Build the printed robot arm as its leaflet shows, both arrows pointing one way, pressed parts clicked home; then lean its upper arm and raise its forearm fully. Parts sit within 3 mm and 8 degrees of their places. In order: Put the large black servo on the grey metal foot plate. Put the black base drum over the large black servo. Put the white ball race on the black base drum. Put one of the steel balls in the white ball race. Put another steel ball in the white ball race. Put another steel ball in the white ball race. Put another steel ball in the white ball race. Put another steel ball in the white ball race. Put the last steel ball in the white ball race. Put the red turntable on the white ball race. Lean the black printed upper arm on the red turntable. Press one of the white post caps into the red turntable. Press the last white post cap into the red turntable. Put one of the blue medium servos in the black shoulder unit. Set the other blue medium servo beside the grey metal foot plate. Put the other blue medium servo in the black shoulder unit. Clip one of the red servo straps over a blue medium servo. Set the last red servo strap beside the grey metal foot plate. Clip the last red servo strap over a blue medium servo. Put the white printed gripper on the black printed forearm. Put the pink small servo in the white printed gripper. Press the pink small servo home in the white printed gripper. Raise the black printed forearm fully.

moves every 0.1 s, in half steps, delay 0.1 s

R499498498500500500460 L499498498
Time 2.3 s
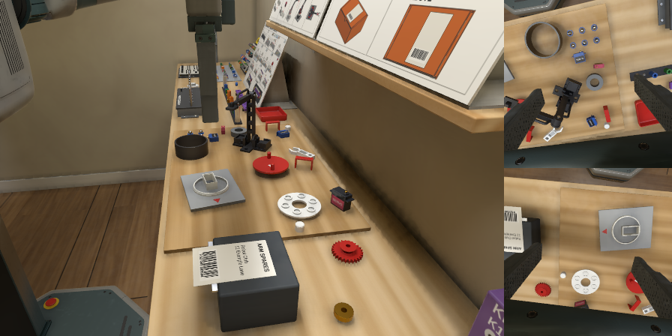C528 R484549394500600500488500599128e474480310 L473547499500600500488500599128e418497561

R507506499500498497460
R523516502502494493460
R548534503505490488479 L497498497
R573552508508486482500
R590566509509482477500
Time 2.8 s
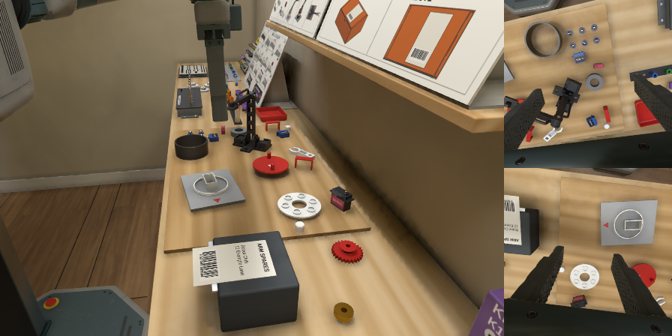C528 R489552395504600501485499599068e474482310 L473547499500600500488500599128e418497561

R601572510509480474500e510556496
R604574510510478472500e508556493
R606574512510478472500e507556496
R606574512509478471500e506558495
R606574512509478471500e506562498
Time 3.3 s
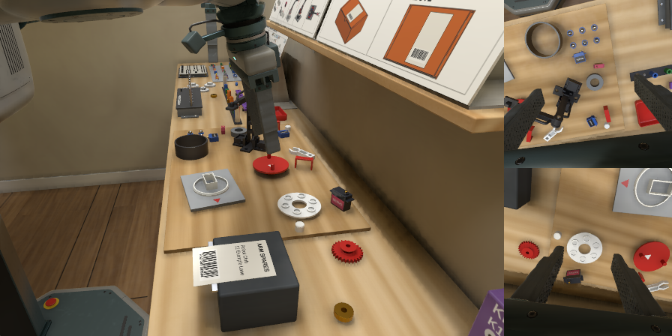C528 R511568398521597510470497595068e476493308 L473547499500600500488500599128e418497561

R606574512511478470500e503562495
R606574512512478471500
R604572513512478471500
R601570513510480472500
R589562510509482474500
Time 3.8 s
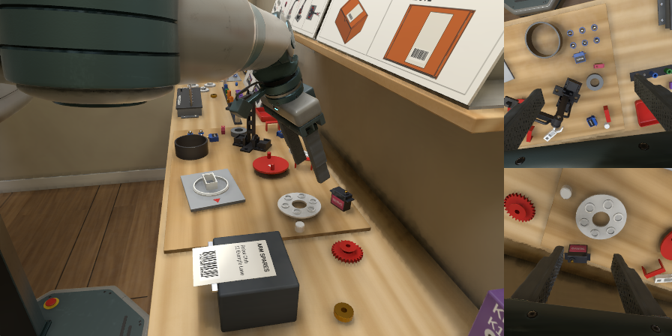C528 R533584401537591522454498589068e477506308 L473547499500600500488500599128e418497561

R570548508507486478500
R544530504505490485500
R521512503
R506502500
hold
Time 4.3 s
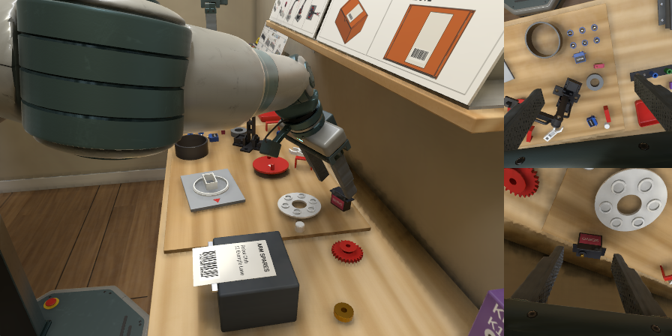C528 R545593402544585528446500584068e477515309 L473547499500600500488500599128e418497561

hold
R499498498
hold
R499496498
R497496497
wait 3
R502510506
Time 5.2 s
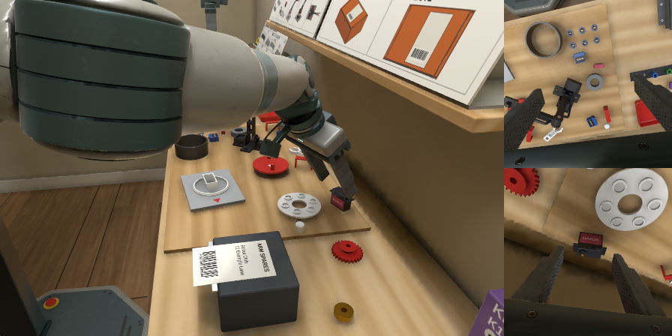C528 R545593402545585528446500584068e477515309 L473547499500600500488500599128e418497561

R509524511
R517540517
R523546517
R520540514
R514530509
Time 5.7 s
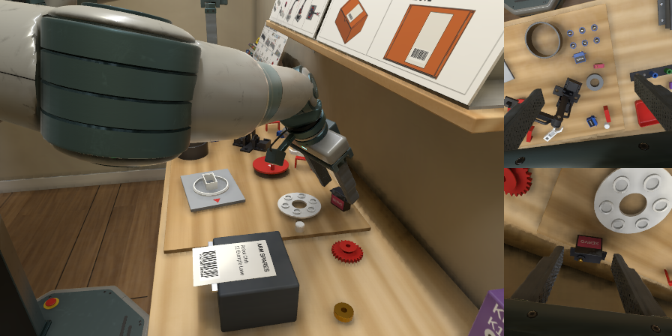C528 R548598405545585528446500584068e479518313 L473547499500600500488500599128e418497561

R507516505
hold
hold
hold
R499498498500500500473
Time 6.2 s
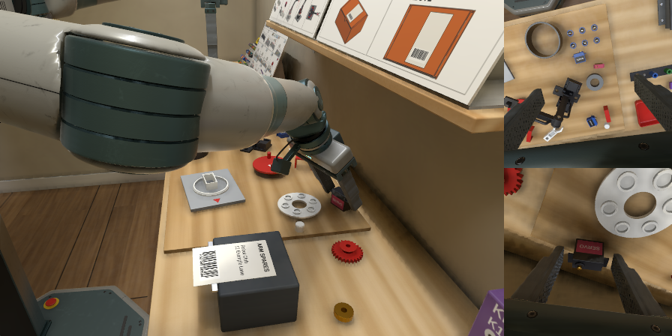C528 R550602406545585528446500584068e479521315 L473547499500600500488500599128e418497561

hold
hold
hold
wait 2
R485482495
R468468494
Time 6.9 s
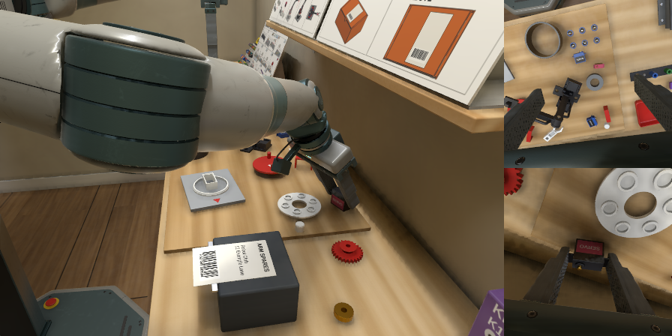C528 R550602406545585528446500584053e479521316 L473547499500600500488500599128e418497561

R435462501500504500500
R404466515500508500500
R380474527500510500500
R372478532500512500500
R367482533500512500500
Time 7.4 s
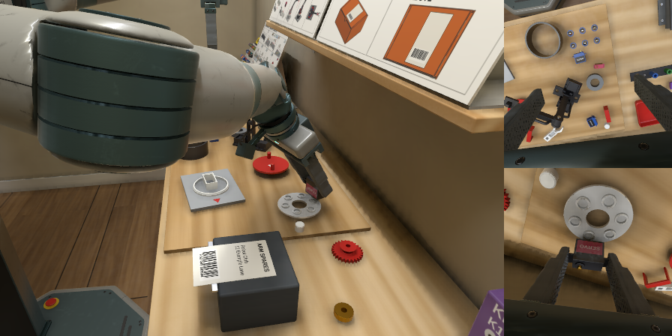C528 R534596408547584526450500587053e478518311 L473547499500600500488500599128e418497561

R366482535500512503500
R364482533500512503500e512506535
R366482535500512503500e515508548
R366482535500512500500e518506561
R366482535500512500500e519514574
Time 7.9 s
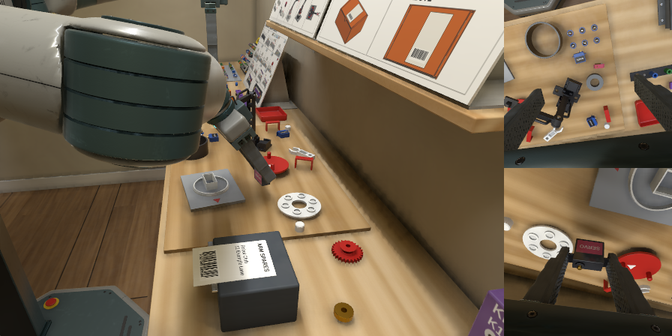C528 R505592416548585522458500591053e480520316 L473547499500600500488500599128e418497561

R367482533500512500500
R372488532498512501500
R402506524498510501500
R437524515
R470526505
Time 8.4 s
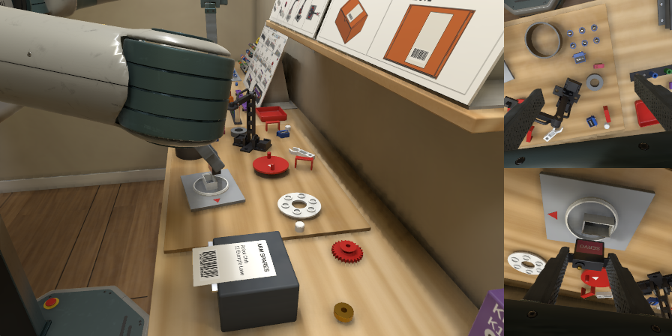C528 R480590422550585518466500594053e483524333 L473547499500600500488500599128e418497561

hold
R496504498
hold
hold
R498504501
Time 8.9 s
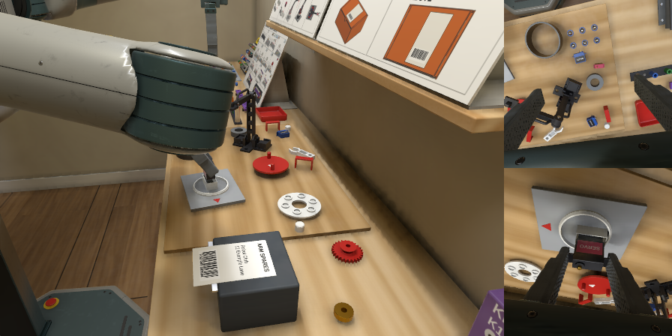C528 R478593423550585518467500594053e483527336 L473547499500600500488500599128e418497561

R498510501
R498516501
R500518500
R499520498
R499520498
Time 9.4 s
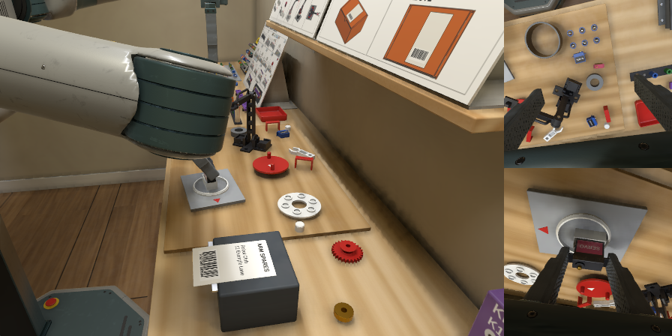C528 R478596423550585517467500594053e483529337 L473547499500600500488500599128e418497561

R499526498501500502500
R500520500
hold
hold
L499498498
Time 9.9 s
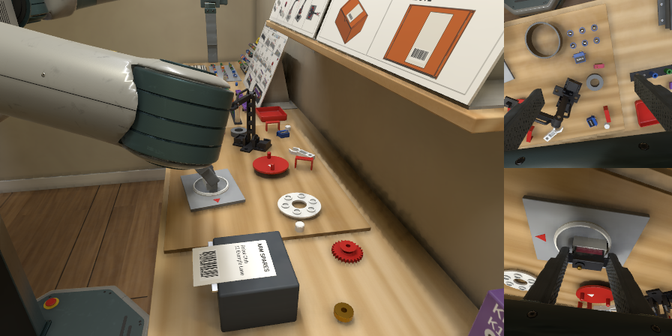C528 R478600423550585517467500594053e482532336 L473547499500600500488500599128e418497561

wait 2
R500510500
R500514500500500503500
R503520500
R503524500
hold
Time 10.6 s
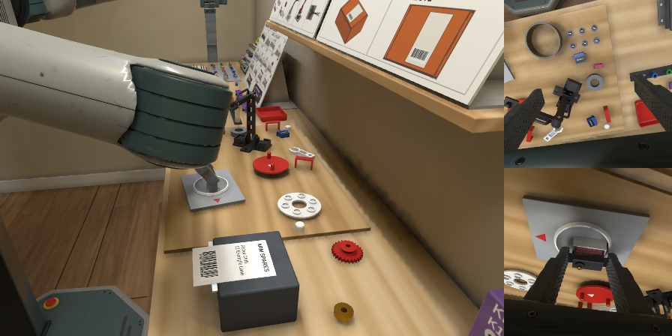C528 R478600423550585517467500594053e482532337 L473547499500600500488500599128e418497561

R504520502
R501512502
R500500500501500502500
R499496498
R497492500
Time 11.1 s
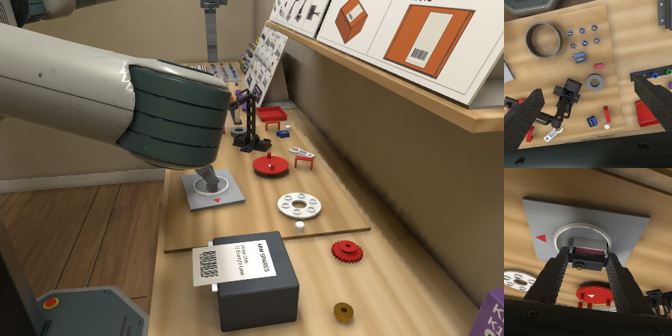C528 R478600423550585517467500594053e482532337 L473547499500600500489500599128e418497561

hold
hold
R498492501
hold
R497492500502498499500
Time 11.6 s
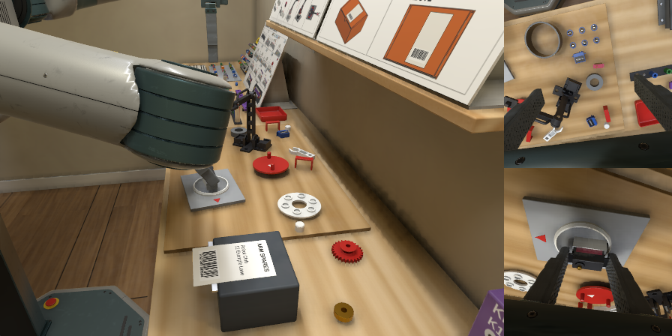C528 R478600423550585517467500595053e482532337 L473547499500600500488500599128e418497561

hold
hold
R499492498502500499510
R499492498502500499506
R495494497
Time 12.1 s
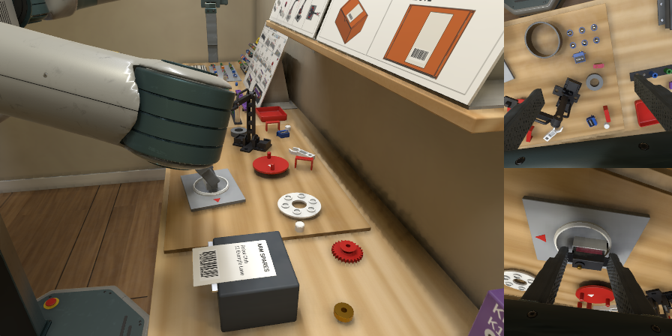C528 R479599424550585518467500594063e482531337 L473547499500600500488500599128e418497561

R489486494
R479470491
R468452494498498501500
R458446507497494503500
R456462544494486508500
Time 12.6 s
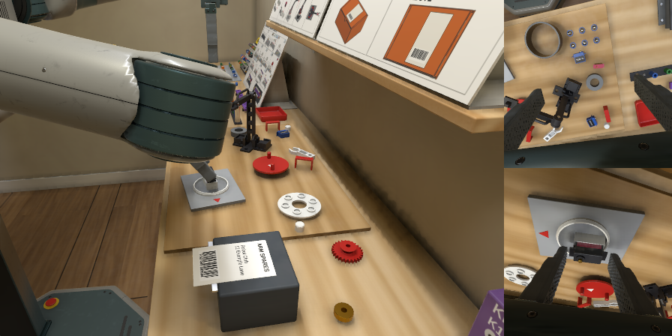C528 R476595423550585518467499594059e483529337 L473547499500600500488500599128e418497561

R457486582492478512540
R460504609490472516540
R459512620489470518540
R459512620489470518514
R458512619492468518500
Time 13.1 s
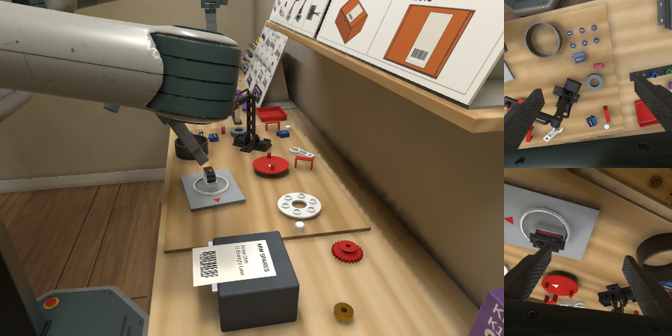C528 R467591439540590520453502588101e484525354 L473547499500600500488500599128e418497561

R459510618492468518500
R460510612492470518500
R466508595493476514500
R474504570495482510500
R484502540
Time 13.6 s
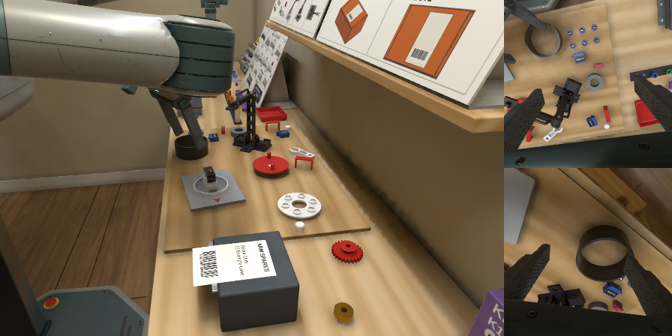C528 R459594464523595519434501576106e481524376 L473547499500600500488500599128e418497561

R492498515500494503500
R497498503
hold
hold
R503512500
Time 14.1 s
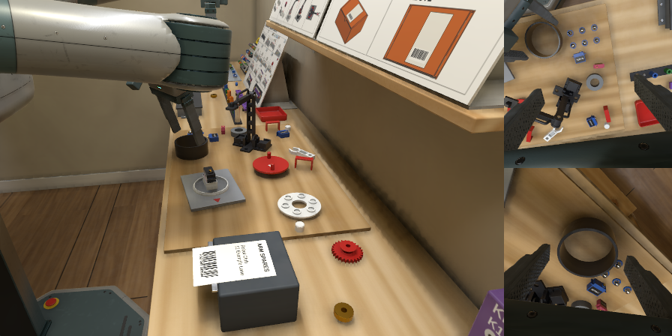C528 R457595469520596519431500572106e480524380 L473547499500600500489500599128e418497561

R505524503
R508538503e494532500
R508542506
R507538505
R504528505
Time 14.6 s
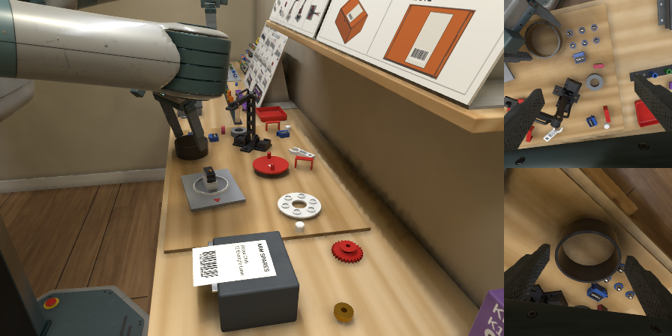C528 R458600470520596519431500572106e479528380 L473547499500600500488500599128e418497561

R501514502
R500506500
hold
hold
R497498497502500499473
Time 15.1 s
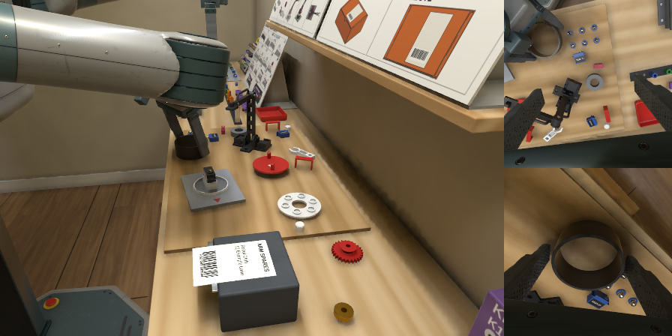C528 R459604471520596519431500572106e479530380 L473547499500600500488500599128e418497561

hold
hold
R499498498
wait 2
R498480491
R500460479500502500500
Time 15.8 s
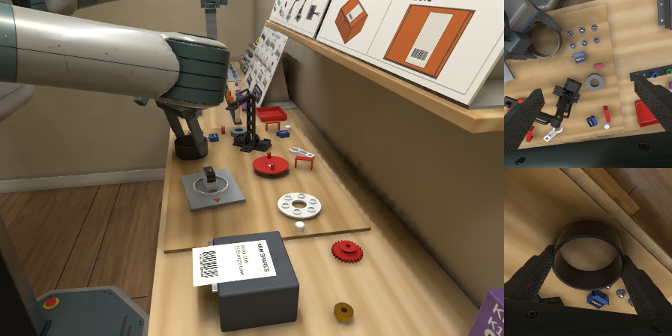C528 R459604471520596520431500572090e479530380 L473547499500600500488500599128e418497561

R515444447500506500500
R531442417500510500500
R549444391500514500500
R554450379500516500500
R554458373498514501500
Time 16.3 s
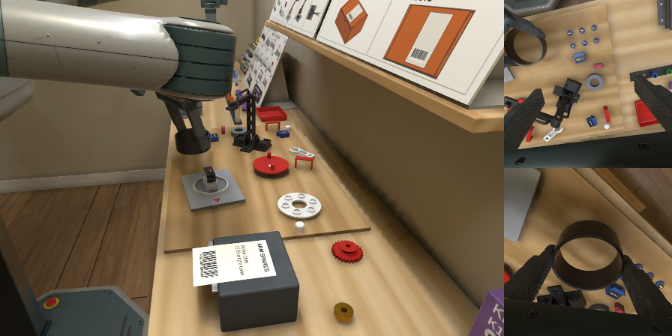C528 R464595459521596519434500575090e483523369 L473547499500600500488500599128e418497561

R552470370498514501500
R549482367498512501500
R546490370500510500500
R538494388500508500500
R526498414
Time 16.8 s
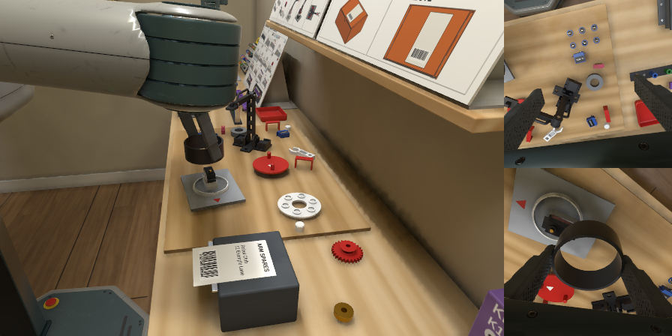C528 R475589432523596517442499581090e485518340 L473547499500600500488500599128e418497561

R514498448
hold
hold
hold
hold
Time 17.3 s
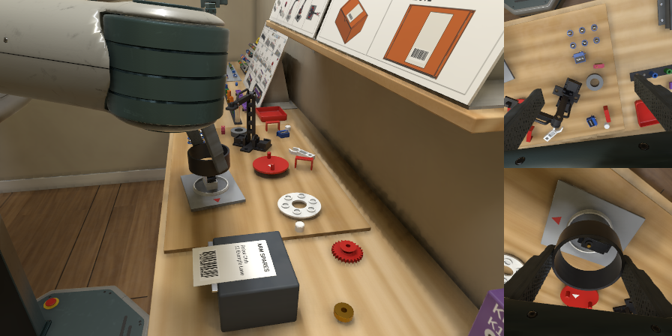C528 R479588421523596517443499582090e483517328 L473547499500600500488500599128e418497561

R500506497497502500500
R500516497
R499528498
R499536498
R497540497
